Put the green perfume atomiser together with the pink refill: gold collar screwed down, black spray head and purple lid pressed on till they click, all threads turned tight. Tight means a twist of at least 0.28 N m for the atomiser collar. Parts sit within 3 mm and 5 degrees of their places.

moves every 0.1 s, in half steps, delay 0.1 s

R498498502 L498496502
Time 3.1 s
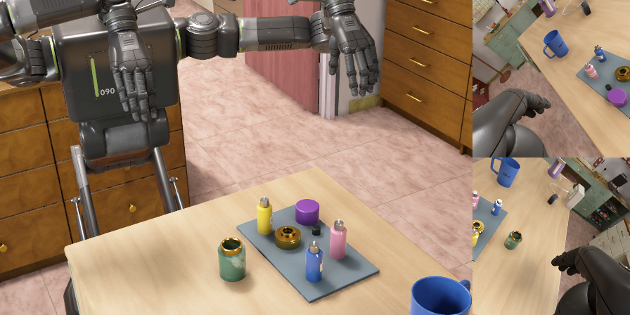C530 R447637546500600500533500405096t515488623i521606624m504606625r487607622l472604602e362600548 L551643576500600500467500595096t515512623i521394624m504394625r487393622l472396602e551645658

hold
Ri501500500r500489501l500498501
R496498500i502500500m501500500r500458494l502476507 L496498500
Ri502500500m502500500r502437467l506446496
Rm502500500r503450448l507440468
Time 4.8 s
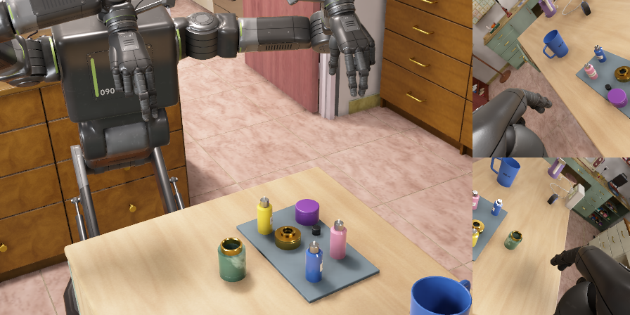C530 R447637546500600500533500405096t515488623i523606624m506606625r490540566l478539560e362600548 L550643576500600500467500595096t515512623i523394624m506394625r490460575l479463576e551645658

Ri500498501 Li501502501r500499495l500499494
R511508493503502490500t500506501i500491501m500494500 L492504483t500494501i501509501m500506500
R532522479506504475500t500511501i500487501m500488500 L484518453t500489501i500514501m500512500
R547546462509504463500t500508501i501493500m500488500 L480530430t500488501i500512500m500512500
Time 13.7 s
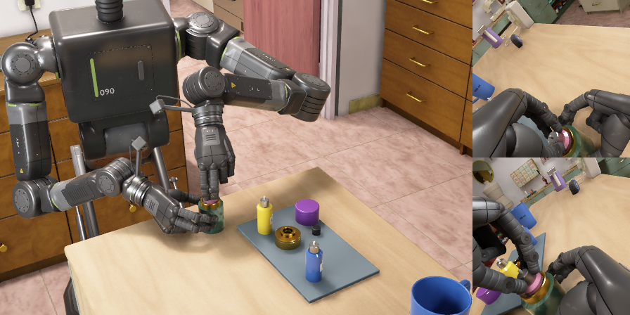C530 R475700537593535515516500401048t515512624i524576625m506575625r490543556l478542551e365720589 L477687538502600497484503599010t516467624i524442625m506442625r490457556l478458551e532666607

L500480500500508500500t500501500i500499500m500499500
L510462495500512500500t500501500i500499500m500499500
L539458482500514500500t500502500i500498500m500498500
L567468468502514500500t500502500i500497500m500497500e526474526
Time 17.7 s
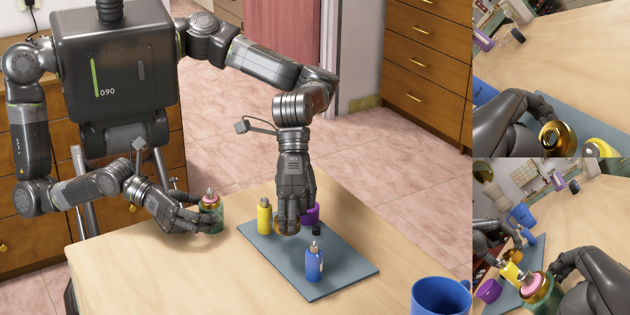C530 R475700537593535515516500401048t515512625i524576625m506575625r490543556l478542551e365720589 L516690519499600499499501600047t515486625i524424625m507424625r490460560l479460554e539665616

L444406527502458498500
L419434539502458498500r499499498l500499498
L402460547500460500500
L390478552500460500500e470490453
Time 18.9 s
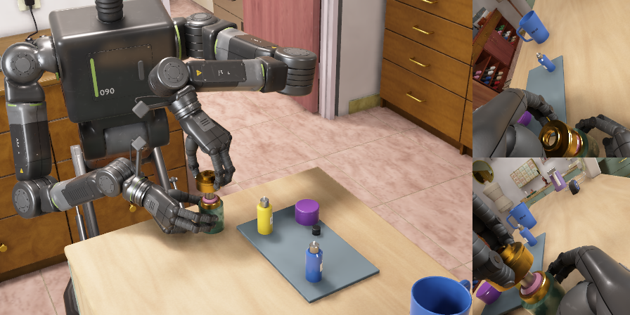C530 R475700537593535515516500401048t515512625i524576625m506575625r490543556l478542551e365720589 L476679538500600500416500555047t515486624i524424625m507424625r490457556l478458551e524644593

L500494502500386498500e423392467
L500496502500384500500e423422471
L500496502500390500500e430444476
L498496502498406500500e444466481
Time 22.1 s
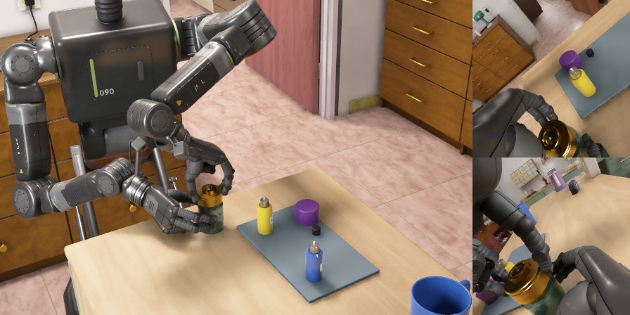C530 R475700537593534515516500401048t515512625i524576625m506575625r490543556l478542551e365720589 L477687537500600501408501460046t515486624i524425625m506425625r490457556l478458551e499614583

L498504500500618500500
L498504502500620500500e556474545
L498504502500622500500
L498504502500622500500e576490561
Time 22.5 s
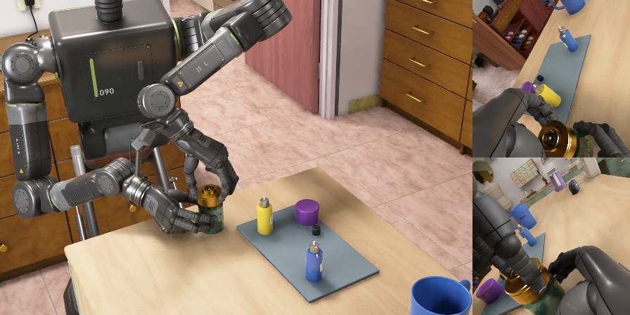C530 R475700537593534515516500401048t515512625i524576625m506575625r490543556l478542551e365720589 L477687537501600500407500538046t514486624i524425625m506425625r490457556l478458551e508609590

L498504502500620500500
L496504504500618500500
L496504504500618500500e581524573
L498504504500612500500
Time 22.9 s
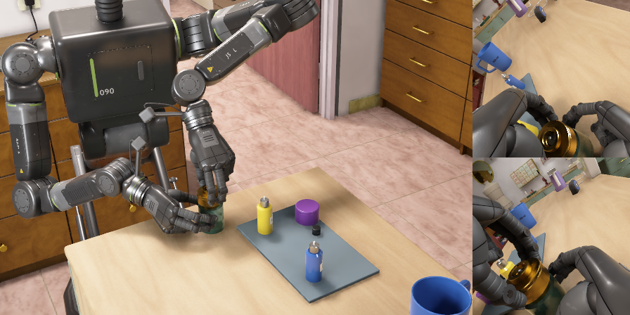C530 R475700537593534515516500401048t515512625i524576625m506575625r490543556l478542551e365720589 L476687537501600500465500593046t514486624i524425625m506425625r490457556l478458551e524609603

L498504504500598500500e543508552
L498504504500582502500t502478496i499509499
L498504504500572500500
Ri499495500 L498504502500570500500
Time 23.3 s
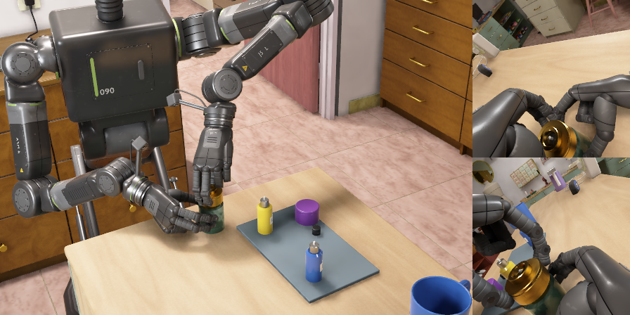C530 R475700537593535515516500401048t515512625i524576625m506575625r490543556l478542551e365719589 L476687537501600500527500596046t514486624i524425625m506425625r490457556l478458551e533611613

L498502502498568500500e531562509
L498502502500570502500e532590501
L498502502500570502500e523600490
L500502502500578500500
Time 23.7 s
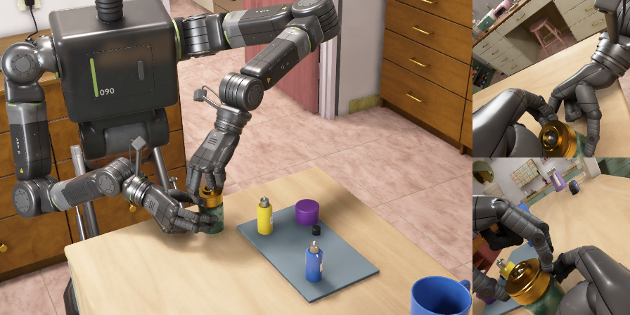C530 R475700537593535515516500401049t515512625i524576626m506575625r490543556l478542551e365720589 L476687537500600499568500573046t515486624i524425625m506425625r490457556l478458551e538621615

L500502504500588500500
L498502504500600500500
L498502504500610500500
L498502502500616500500e440526419
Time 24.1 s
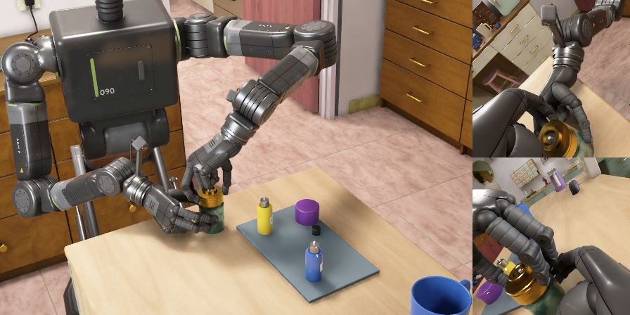C530 R475700537593535515516500401049t515512625i523576626m506575625r490543556l478542551e365720589 L476687538500600499598500520046t515486624i524425625m506425625r490457556l478458551e538635609

L498502502502620500500
L500502502500624500500
L500502504500624500500e410502418
L500502502500620498500
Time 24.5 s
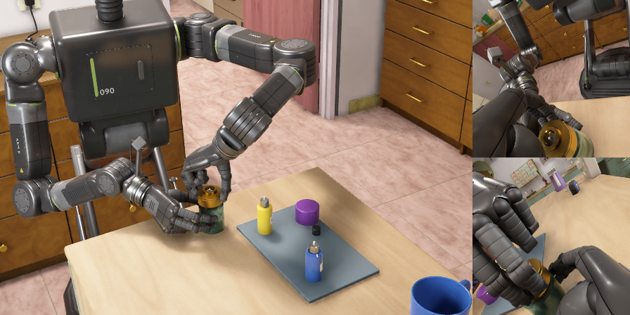C530 R475700537593534515516500401048t515512625i523576626m506576625r490543556l478542551e365719589 L476687538498600499582501442046t515486624i524425625m506425625r490457556l478458551e525639593

L500502502500622498500e410464442
Rt501513498i500494499 L500502502500620498500e420452455
L500500500500620498500t499478496i499511498m501510498e427440469
L500500500502614498500e444452483
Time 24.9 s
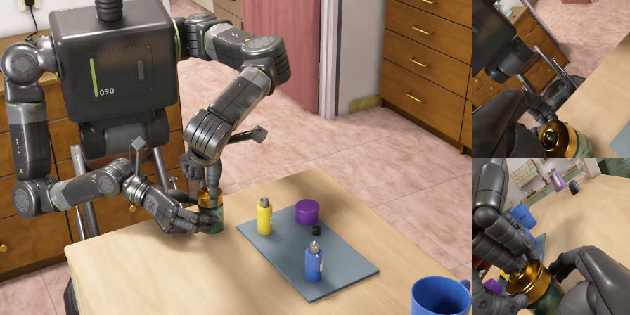C530 R475700537593534515516500401048t515513624i524576626m506576625r490543556l478542551e365719589 L477688538498600500514500401046t515486624i524425625m506425625r490457556l478458551e508633582

L500500502502592498500
L500500502500564498500e484480497
L502500502500532500500
hold
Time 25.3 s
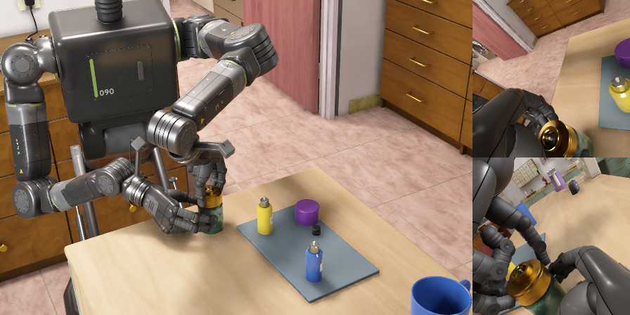C530 R475700537593534515516500401048t515513624i524576626m506576625r490543556l478542551e365720589 L477688538499600501458501409046t514486624i524425625m507424625r490457556l478458551e501626580

hold
hold
L498500502t501487498i499506499m500506499
L498500502498496500500t500498500i500501500m500501500
L498500502498482500500t500501500i500499500m500499500
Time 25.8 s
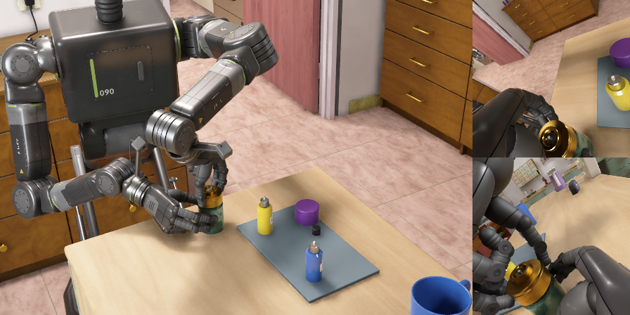C530 R475700537593534515516500401048t515513624i524576626m506576625r490543556l478542551e365720589 L477688538499600501456501410047t514486624i524425625m507424625r490457556l478458551e500625580

L498500504500464500500t500501500i500498500m500498500
L498500504500432500500t500501500i500498500m500498500e512514503
Rt503512499i499494499 L500498504500402500500t500502500i500498500m500498500
L500496502500384500500t501506500i500492500m500493500r500502502l500501502e544512520
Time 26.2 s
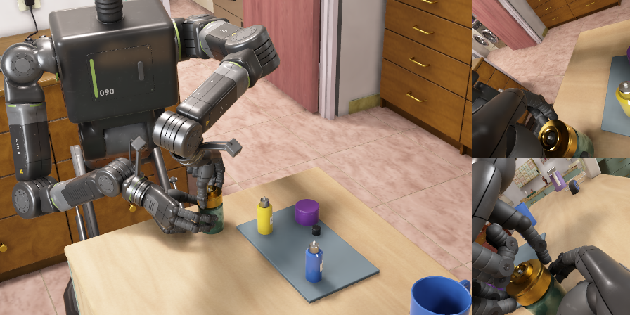C530 R475700537593534515516500401048t515513624i524576626m506576625r490543556l478542551e365720589 L476688538499600501479501402051t513489624i524423625m507422625r490457556l478458551e502627580

L498498502500382500500t501505500r500501504l500501503
L498496502500382500500t501502500r500502507l501502506e572500546
L498496504500380500500t501499500l500500504
L498496502498380500500i499500500r500500504l500500502
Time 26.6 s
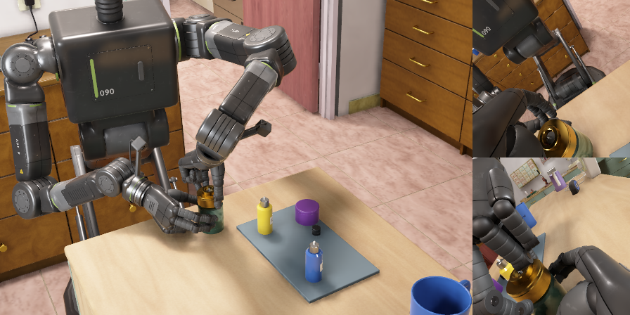C530 R475700537593534515516500401048t515512624i523576625m506576625r490543556l478542551e365720589 L476688538500600500556500417063t514493624i524415625m507415625r490458560l478460554e513629586

L498496502498382500500r500500502l500500502
L498496500498382500500r500500502
L496496500498382502500e564474581
L496496500498386502500r500500502l501500501
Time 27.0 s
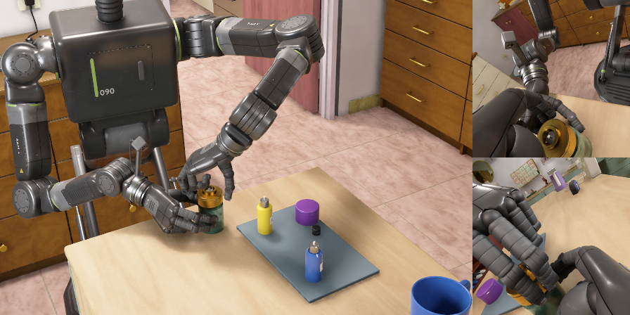C530 R475700537593534515516500401048t515512624i523576625m506576625r490543556l478542551e365720589 L476688538501600500599499485062t515492624i523415625m507415625r490459564l478460558e529627600

Re500500498 L496496500498388500500r500501501e524434564
L496496500498398500500l500500501
L494496501498410500500l500501501e470398525
L494496501498420500500
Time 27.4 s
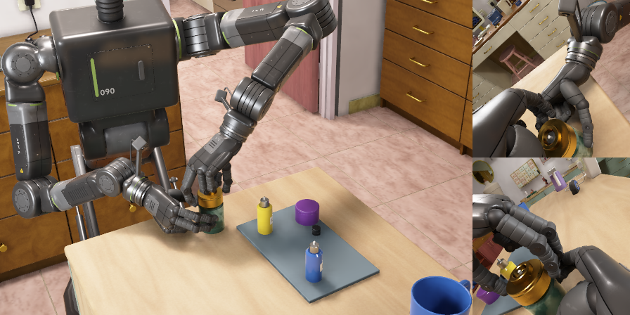C530 R475700537593534515516500401048t515512624i523576625m506576625r490543556l478542551e365720589 L476688538501600500582500557062t515492624i523415625m507415625r490460566l479460559e535616613

L498496500500436500500
L500494502500452500500e435422494
L500498502500458500500e461462493
L498498500500460500500e477482494
